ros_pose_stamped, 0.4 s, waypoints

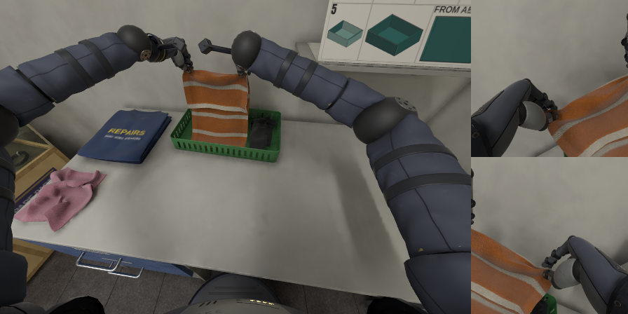R 734 -18 681, 49 5 -87, 86 -16 48, 2, tips 12 36 124, 22 52 126, 10 55 127, -13 48 122, -27 49 110. L 769 169 682, 45 -21 -87, -86 16 -48, 0, tips 17 -36 125, 22 -51 126, 2 -49 125, -12 -47 122, -28 -49 109. Base. Head 0 49. Camera 129 0 923, 66 0 -75, 0 -100 0
right_pose: {position: {x: 0.7336, y: -0.0182, z: 0.6811}, orientation: {x: 0.731, y: 0.633, z: 0.208, w: 0.147}}
right_gripper: {position: 0.0021}
right_thumb: {thumb_x: 0.0118, thumb_y: 0.0362, thumb_z: 0.1238}
right_index: {index_x: 0.0221, index_y: 0.0522, index_z: 0.1262}
right_middle: {middle_x: 0.0096, middle_y: 0.0545, middle_z: 0.1273}
right_ring: {ring_x: -0.0132, ring_y: 0.0479, ring_z: 0.1218}
right_little: {little_x: -0.0273, little_y: 0.0487, little_z: 0.1096}
left_pose: {position: {x: 0.7686, y: 0.1689, z: 0.6822}, orientation: {x: -0.607, y: 0.752, z: -0.230, w: 0.113}}
left_gripper: {position: 0.0000}
left_thumb: {thumb_x: 0.0173, thumb_y: -0.0362, thumb_z: 0.1246}
left_index: {index_x: 0.0221, index_y: -0.0510, index_z: 0.1259}
left_middle: {middle_x: 0.0019, middle_y: -0.0487, middle_z: 0.1249}
left_ring: {ring_x: -0.0123, ring_y: -0.0472, ring_z: 0.1217}
left_little: {little_x: -0.0279, little_y: -0.0490, little_z: 0.1087}
base: {forward: 0.0000, left: 0.0000, turn_left: 0.000}
head: {pan: 0.001, tilt: 0.851}

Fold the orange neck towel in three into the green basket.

right_pose: {position: {x: 0.7640, y: -0.0239, z: 0.6542}, orientation: {x: 0.731, y: 0.632, z: 0.209, w: 0.148}}
right_gripper: {position: 0.0000}
right_thumb: {thumb_x: 0.0202, thumb_y: 0.0741, thumb_z: 0.1042}
right_index: {index_x: 0.0179, index_y: 0.0268, index_z: 0.1141}
right_middle: {middle_x: 0.0054, middle_y: 0.0393, middle_z: 0.1193}
right_ring: {ring_x: -0.0129, ring_y: 0.0475, ring_z: 0.1216}
right_little: {little_x: -0.0272, little_y: 0.0492, little_z: 0.1096}
left_pose: {position: {x: 0.7989, y: 0.1634, z: 0.6553}, orientation: {x: -0.607, y: 0.752, z: -0.231, w: 0.114}}
left_thumb: {thumb_x: 0.0204, thumb_y: -0.0750, thumb_z: 0.1036}
left_index: {index_x: 0.0178, index_y: -0.0265, index_z: 0.1134}
left_middle: {middle_x: 0.0050, middle_y: -0.0390, middle_z: 0.1194}
left_ring: {ring_x: -0.0123, ring_y: -0.0473, ring_z: 0.1218}
left_little: {little_x: -0.0279, little_y: -0.0494, little_z: 0.1092}
base: {forward: 0.0000, left: 0.0000, turn_left: 0.001}
head: {pan: -0.008, tilt: 0.851}
